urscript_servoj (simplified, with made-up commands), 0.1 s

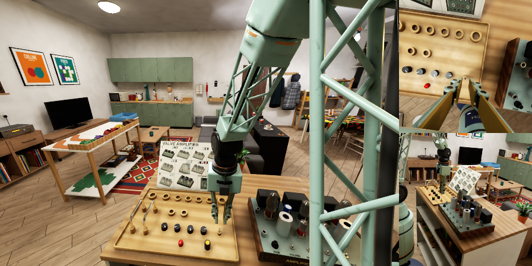R joints 4 10 140 0 30 19, 465 -28 989, 0 0 -100, -38 -92 0, 22. Torso joints 52. Base. Head -17 20. Camera 69 183 1523, 90 -27 -34, -29 -96 0
servoj([0.0646, 0.1788, 2.4373, 0.0023, 0.5230, 0.3263])
rq_move(223)
set_torso([0.052])
set_base([0.000, 0.000, 0.0000])
set_head([-0.2900, 0.3500])

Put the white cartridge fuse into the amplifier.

servoj([0.0633, 0.1769, 2.4390, 0.0022, 0.5206, 0.3274])
set_torso([0.029])
set_base([0.000, 0.000, 0.0003])
